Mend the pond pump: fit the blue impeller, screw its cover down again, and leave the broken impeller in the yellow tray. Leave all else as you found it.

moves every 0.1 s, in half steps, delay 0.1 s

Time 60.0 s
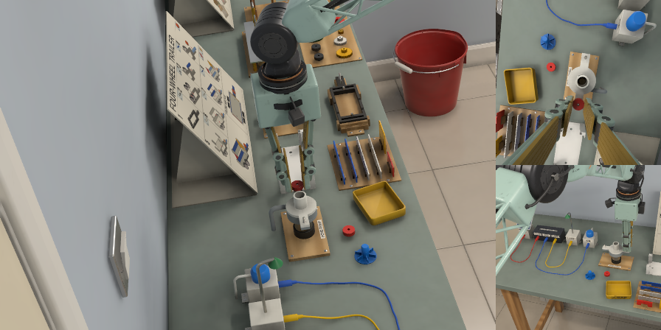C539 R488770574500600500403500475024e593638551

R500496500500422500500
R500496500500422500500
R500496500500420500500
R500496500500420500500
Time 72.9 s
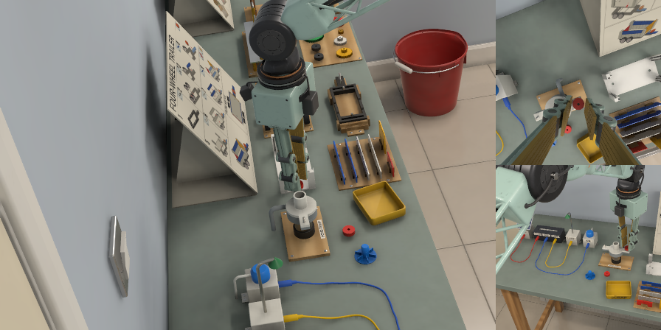C539 R488769574500600500540500592029e593637551

R500502500500518500500
R500502500500552500500
R500500500500574500500
R501500498500578500500
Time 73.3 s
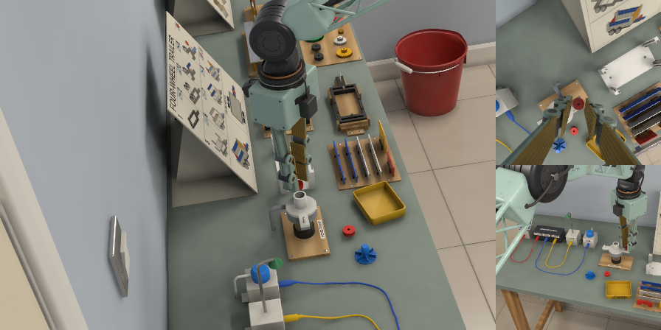C539 R488769574500600500568500573029e593637551

R500500500500578500500
R500500500500580500500
R500500500500580500500
R500502500500578500500
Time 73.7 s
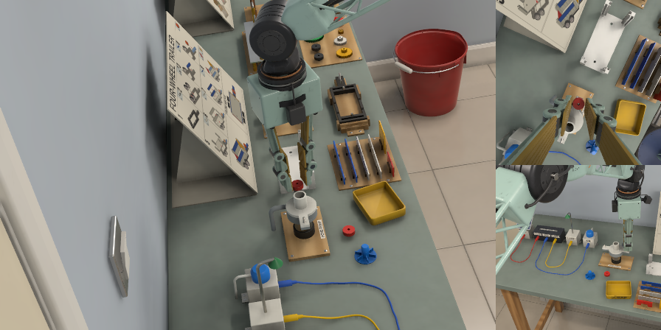C539 R488769574500600500598500520029e594637551

R500502500500578500500
R500500500500580500500
R500498500500580500500
R500500500500578500500
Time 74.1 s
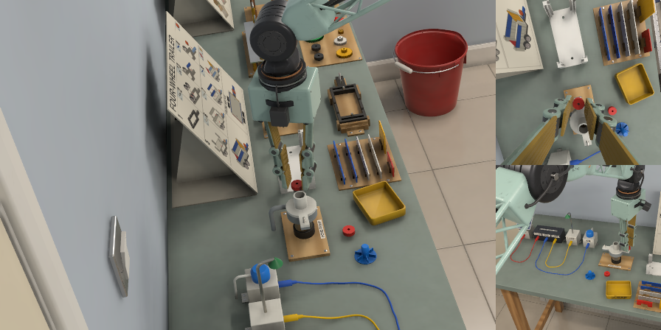C539 R488769574500600500588500452029e594637551

R500502500500578500500
R500500500500578500500
R500500500500578500500
R500500500500578500500
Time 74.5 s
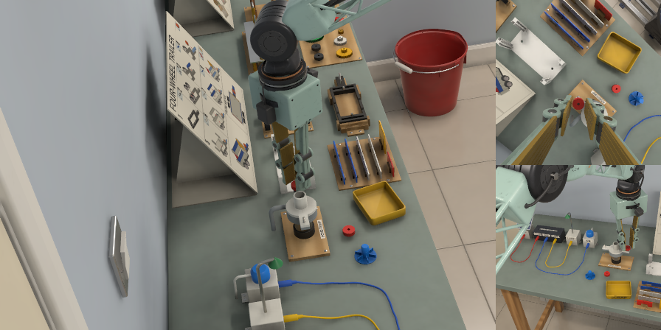C539 R488769574500600500551500414029e594637551

R500502500500580500500
R500500500500580500500
R500500500500578500500
R500500500500578500500
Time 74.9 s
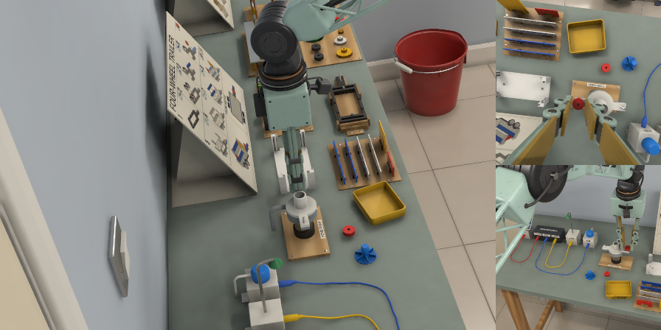C539 R488770574500600500492500400029e594637551

R500500500500578500500
R500500500500578500500
R500500500500580500500
R500502500500580500500
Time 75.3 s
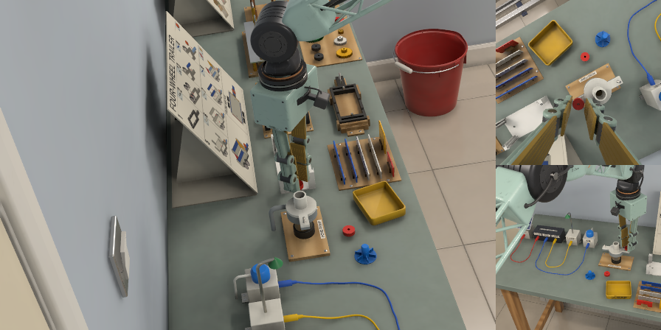C539 R488770574500600500435500424029e594637551

R500502500500578500500
R500500500500578500500
R500500500500578500500
R500500500500578500500
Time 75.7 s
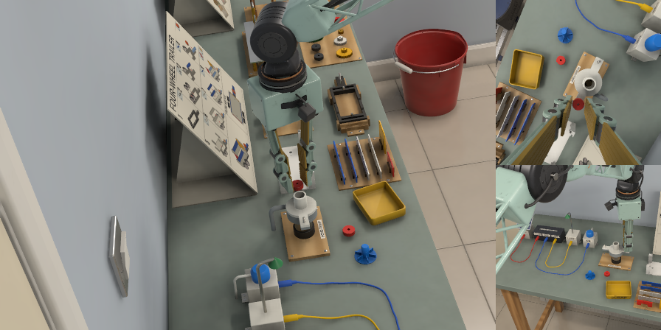C539 R488770574500600500401500483029e593637551

R500500500500580500500
R500500500500580500500
R500500500500578500500
R500502500500578500500
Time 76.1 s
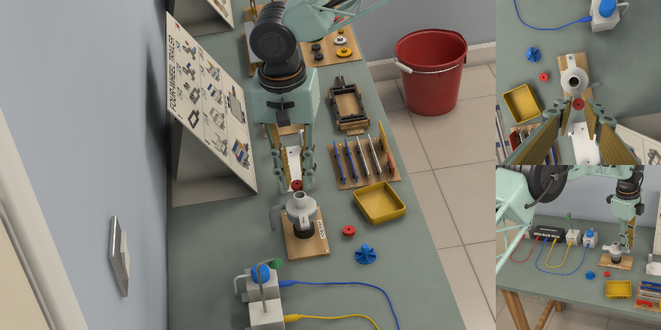C539 R488770574500600500407500536029e593638551

R500500500500578500500
R500500500500578500500
R500500500500580500500
R500502500500580500500
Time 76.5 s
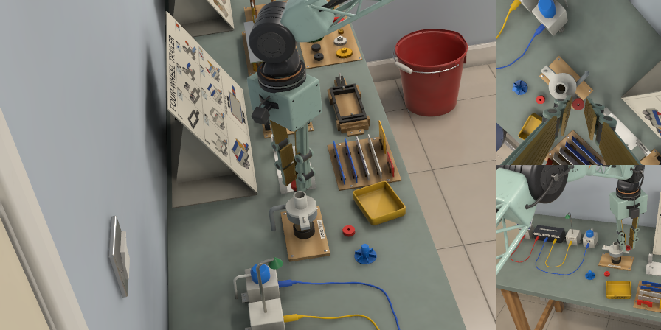C539 R488770574501600500445500584029e593638551

R500502500500578500500
R500500500500576500500
R500500500500554500500
R500500500500522500500
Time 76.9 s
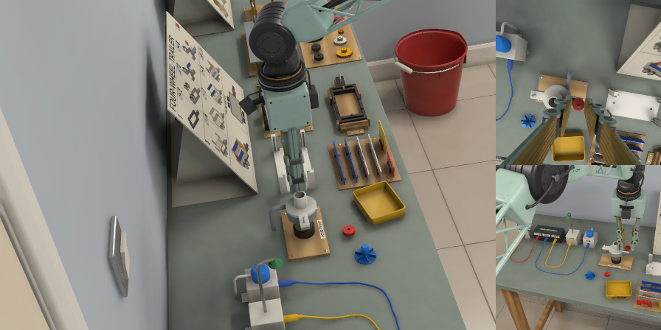C539 R488770574501600500496500600029e593638551

hold
R500500500502498501471
hold
R501500498500500500500
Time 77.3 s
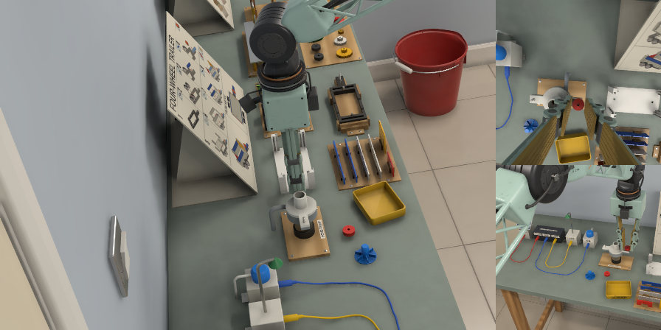C539 R488770574500600500497500600029e593638551

hold
hold
hold
R500500500500498500500
R500498500500474500500
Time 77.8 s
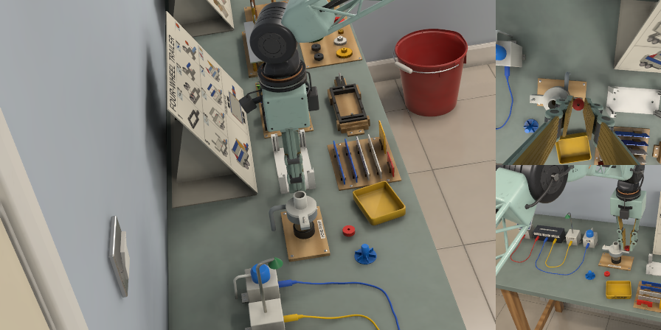C539 R488770574500600500497500600024e593638551

R500498500500442500500
R500498500500426500500
R500498500500422500500
R500498500500420500500
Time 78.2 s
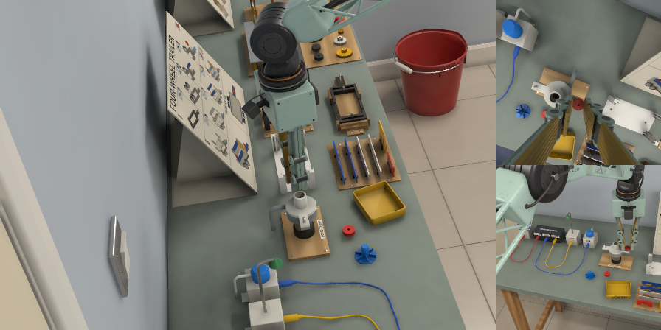C539 R488770574500600500447500585024e593638551

R500498500500422500500
R500498500500422500500
R500498500500420500500
R500498500500420500500
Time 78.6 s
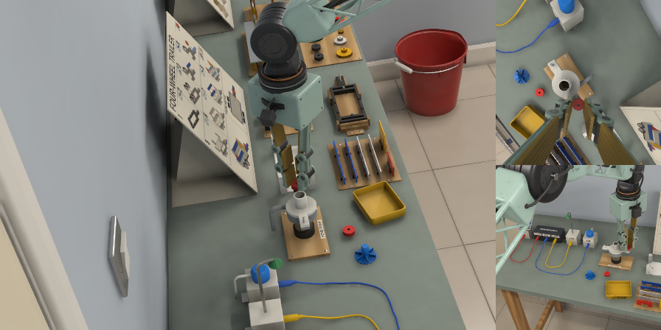C539 R488770574500600500408500539024e593638551

R500496500500422500500
R500496500500422500500
R500496500500422500500
R500496500500422500500
